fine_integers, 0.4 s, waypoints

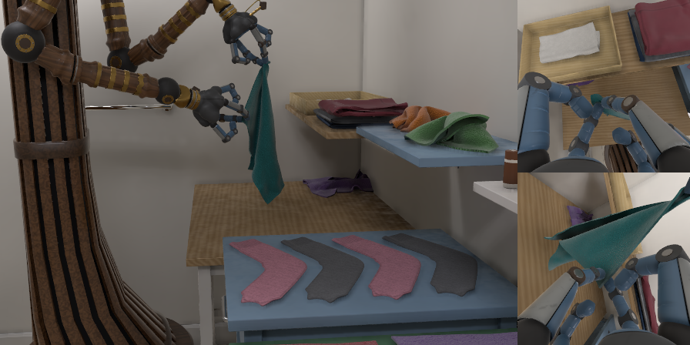R 480 -88 1073, 89 28 -35, 40 -84 36, 2, tips 0 -10 178, 34 0 132, -1 12 179, -34 0 133. L 578 17 1255, 58 -10 -81, 31 -89 34, 1, tips 0 7 177, 34 0 132, 1 -13 180, -34 0 132. Camera 46 -1943 1282, 25 95 -20, 97 -26 -1
47957,-8846,107276,23884,8611,17581,207,0,-962,17825,3403,15,13216,-104,1206,17898,-3404,-22,13267,57780,1710,125541,27162,5946,8359,88,0,730,17712,3432,-39,13199,82,-1318,17983,-3379,23,13219

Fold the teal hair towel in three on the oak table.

48595,-11533,109304,23555,11019,15521,0,0,-401,17527,3441,18,13221,10,502,17538,-3441,-23,13277,58455,2549,124720,27244,4540,8218,0,0,348,17474,3403,-41,13243,46,-567,17589,-3348,38,13299
